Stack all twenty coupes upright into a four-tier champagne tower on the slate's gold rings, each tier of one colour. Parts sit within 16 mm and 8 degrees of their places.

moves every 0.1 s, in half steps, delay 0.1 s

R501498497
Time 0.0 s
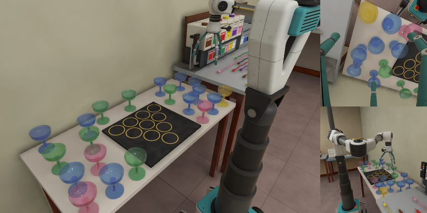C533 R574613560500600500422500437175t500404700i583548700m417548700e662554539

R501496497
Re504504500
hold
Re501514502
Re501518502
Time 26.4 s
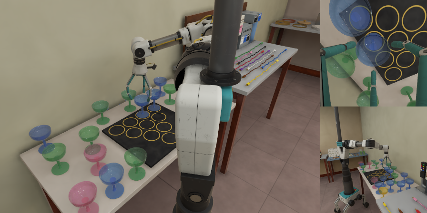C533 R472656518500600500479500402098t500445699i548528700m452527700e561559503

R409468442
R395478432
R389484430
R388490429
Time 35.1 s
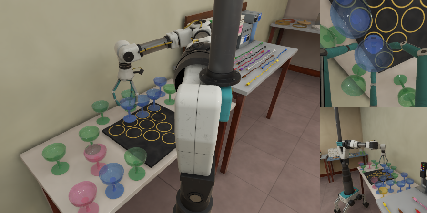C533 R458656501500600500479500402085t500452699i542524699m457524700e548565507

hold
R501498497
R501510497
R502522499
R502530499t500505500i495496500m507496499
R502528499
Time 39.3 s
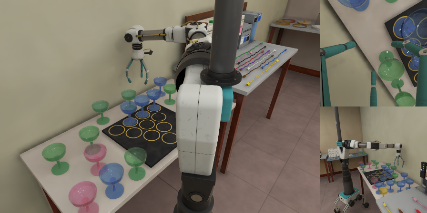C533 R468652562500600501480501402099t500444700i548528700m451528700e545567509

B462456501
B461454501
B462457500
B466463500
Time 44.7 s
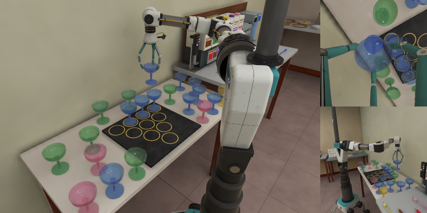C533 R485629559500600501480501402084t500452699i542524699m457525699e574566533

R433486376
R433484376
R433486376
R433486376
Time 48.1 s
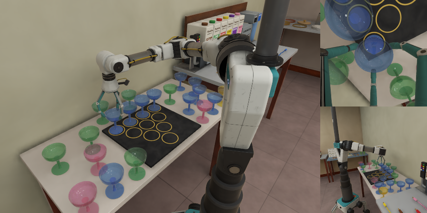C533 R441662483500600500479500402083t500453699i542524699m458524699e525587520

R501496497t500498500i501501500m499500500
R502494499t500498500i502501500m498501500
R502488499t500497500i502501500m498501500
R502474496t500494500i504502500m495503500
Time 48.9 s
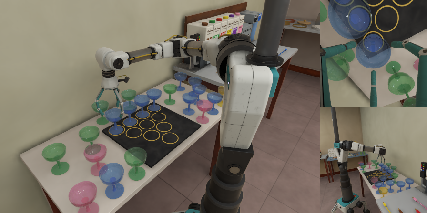C533 R441657481500600500479500402098t500445700i548528700m452528700e524586521

R519464384e460496478
R521478368e452504469
R522488363e446514461
R522496360e443518455
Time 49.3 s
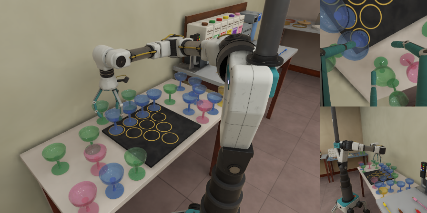C533 R443651467499600500479500402099t500444700i548528700m452528700e518585517

R522502360e439518449
R522504360e437520443
R522502360
R524502362
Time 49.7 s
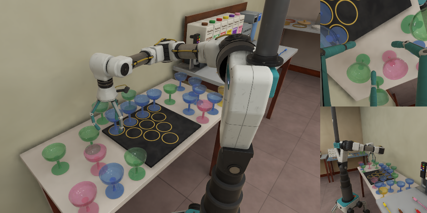C533 R447650440500600500479500402099t500444700i548528700m452528700e507588508

R524504362
R524506362
R522506363
R522508367e445510414
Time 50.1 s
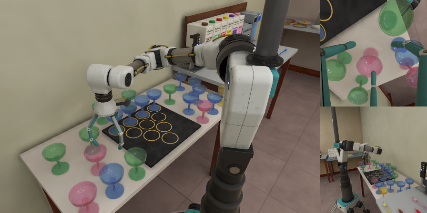C533 R450651416500600500479500402099t500444700i548528700m452528700e495592494

R520510376e447486420
R517512399e458480434
R514512425
R510508456
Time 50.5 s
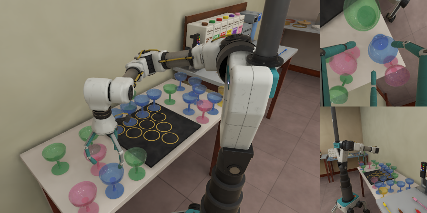C533 R454653395500600501479500402099t500444700i548528700m452528700e485591479

R506504480
hold
hold
hold
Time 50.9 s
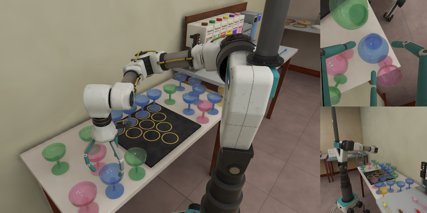C533 R455655389500600500479500402099t500444700i548528700m452528700e484591476

hold
hold
hold
R500500500
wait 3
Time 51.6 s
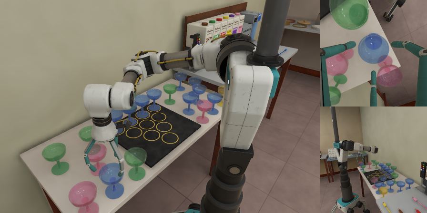C533 R454655389500600500479500402099t500444700i548528700m452528700e484591476

hold
R502508496t500494500i505503500m495503500
R502520496t500492500i507504500m493504500
R502534496
R501540497
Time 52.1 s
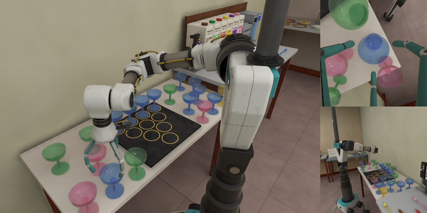C533 R455656389500600500479500402108t500439700i552530700m448530700e484592476

R502540499
R502534499
R502520499
hold
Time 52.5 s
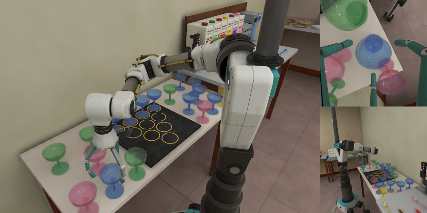C533 R454663389500600500479500402114t500436700i555532700m445532700e485596476

hold
hold
R501500497t500503500i498499500m502499500
R501502497t500508500i493496500m507496500
R501504497t500512500i490494500m510494500
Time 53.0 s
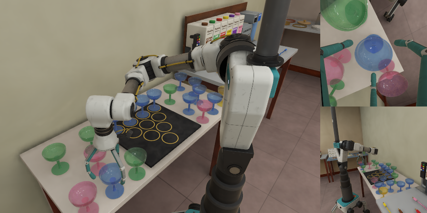C533 R454665389500600500479500402112t500438700i554531700m446531700e485596476

Rt500512500i490494500m510494500
Rt500511500i490494500m510494500
R503494498t500504500i495497500m505497500
R503474498t500505499i493496499m506497499
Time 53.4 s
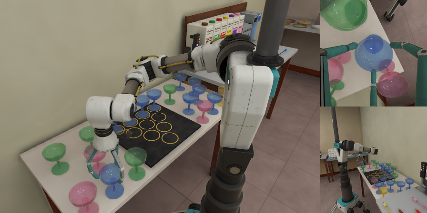C533 R454665389500600500479500402087t500450700i544526700m457525700e486597475

R502446499
R501412497
R500384500t500504500
R504370510e481412515
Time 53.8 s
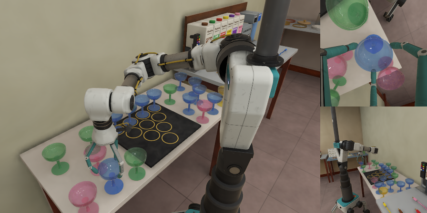C533 R454656389500600500479500402087t500451699i543526699m457525699e485593476

R508368523e488392529
R514382548e506394553
R520402573e527400575
R527432599e548426595
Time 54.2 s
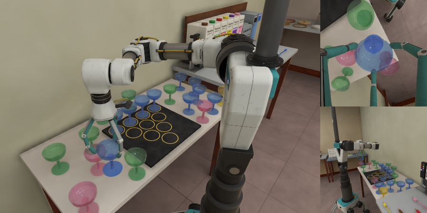C533 R456635395499600500479500402087t500451699i543525699m457525699e482577480

R533456619e568454606
R538476627e582482611
R540484631e593494609
R540488631i495495500e603496605
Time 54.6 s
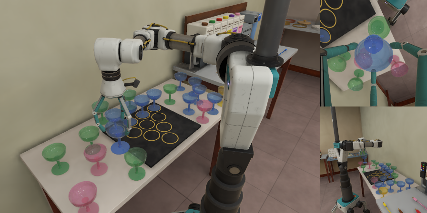C533 R461627415499600499479499402087t500451699i543525699m457525699e493567498

R542490632
R543490631
R545490630
R547490629
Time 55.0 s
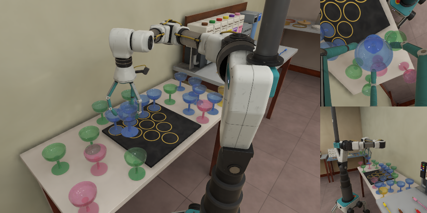C533 R468626439499600499479499402087t500450699i544525700m458525699e512567515

R548490628
R550488627
R550488627
R550488627
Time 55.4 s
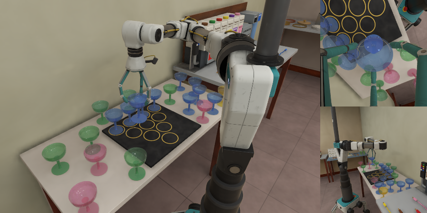C533 R477625462499600499479499402087t500450699i544525700m458525699e535566528

R553490628
R554490627i493496499m505497500
R556490625
R558492624
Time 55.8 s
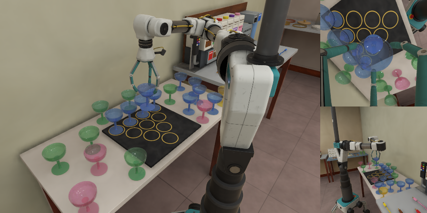C533 R486624484500600499479499402087t500450699i544525700m457525699e559565533

R556500621
R553520609
R546544594
R537576569
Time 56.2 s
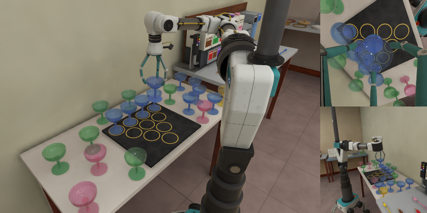C533 R495625505500600499479499402087t500450699i543525699m457524699e580563533

R523600547
R513614525
R505616508
R504598500
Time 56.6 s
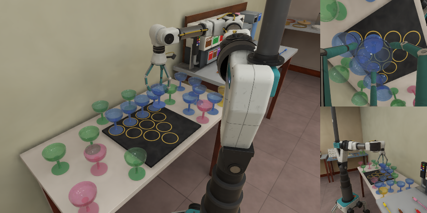C533 R499643514500600499479499402087t500450699i543525699m457524699e589562531

R502574496
R502542496
hold
hold
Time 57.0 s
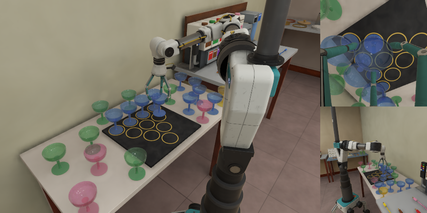C533 R499656514500600500479500402087t500450699i543525699m457524699e587563532

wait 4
R501494497
hold
hold
hold
R501508497
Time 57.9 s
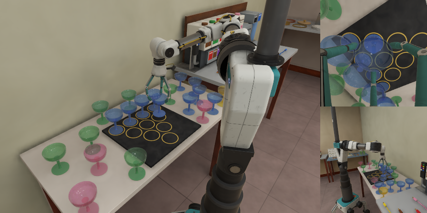C533 R499656514500600500479500402087t500450699i543525699m457524699e587563532

R499520498
R499528498
R501526497
R502516496
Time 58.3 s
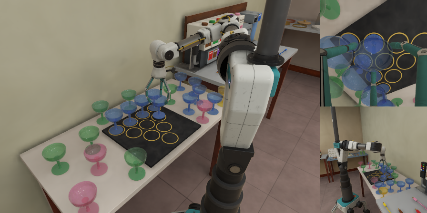C533 R499659514500600500479500402087t500450699i543525699m457524699e586564532

hold
R502500499
hold
hold
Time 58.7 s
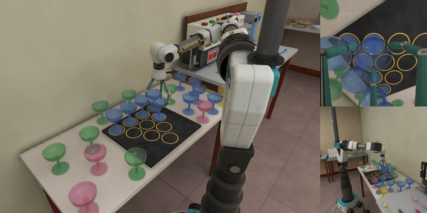C533 R499662514500600500479500402087t500450699i543525699m457524699e586564532

R501498497t500503500i496497500m504497500
Rt500501500i499499500m501499500
Rt500499500i501500500m499500500
Rt500499500i501501500m499501500
R502494496t500498500i502501500m498501500
R503488498t500498500i502501500m498502500
R503474498t500495500i504502500m496503500
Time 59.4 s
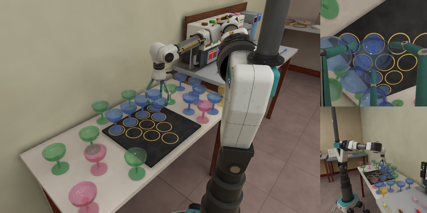C533 R499662514500600500479500402091t500448699i545526700m455525700e586564532

R507460503i503502500
R519450519e535490495
R536448541e552488488
R560458568
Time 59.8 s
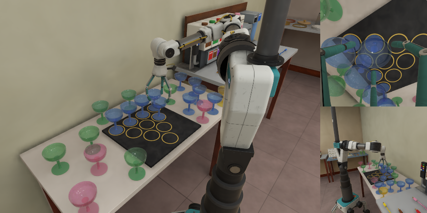C533 R500656516500600500479500402099t500444699i548528700m452528700e588563532

R577468588
R589482600
R590488604
R590496604
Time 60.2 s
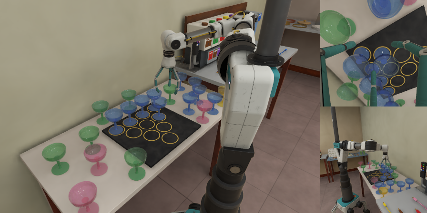C533 R513651531500600500479499402099t500444699i548528700m452528700e602559527

R589498607e556484472
R591500606e548488474
R591500606e540490477
R591500606e535494480
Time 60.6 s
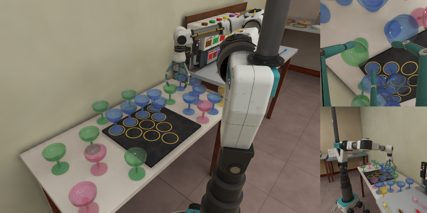C533 R529651550500600499479499402099t500444699i548528700m452528700e613555522

R591502606
R590502604
R590504604
R585504600
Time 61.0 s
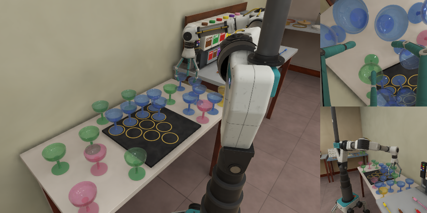C533 R545652569499600499479499402099t500444699i548528700m452528700e619554519

R581506593e495508503
R566508574e488512510
R550510556e486516511
R527508531e488508508
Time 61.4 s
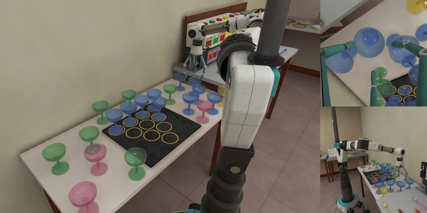C533 R558653584499600499479499402099t500444699i548528700m452528700e619554518

R512504511
hold
R501496497
hold
R499498498t500498500i503502500m497502500
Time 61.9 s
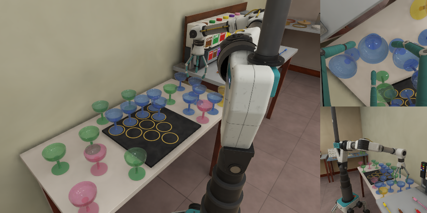C533 R560655587500600500479500402099t500444699i548528700m452528700e618555519

R499508498t500493500i507504500m493504500
R499518498t500493500
R501532497
R501538497
R501538497
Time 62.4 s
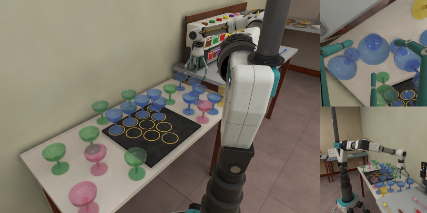C533 R560658587500600500479500402114t500437699i555532700m446531700e617555519

R501532497
R501520497
hold
hold
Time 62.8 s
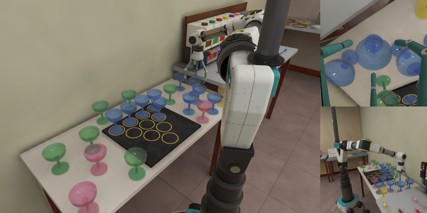C533 R560664588500600500479500402114t500437699i555532700m445531700e616556521

hold
R500500496t500503500i498499500m502499500
Rt500509500i493496500m507496500
R501502497t500512500i490494500m510494500
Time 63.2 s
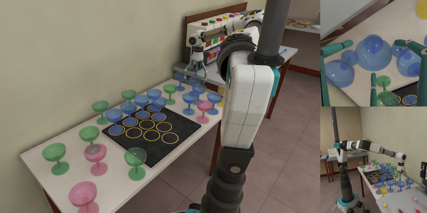C533 R560665587500600500479500402112t500438699i554531700m446531700e616556521

Rt500512500i490494500m510494500
Rt500510500i490494500m510494500
R501492497t500504500i495497500m505497500
R500472496t500505499i494496499m507496499
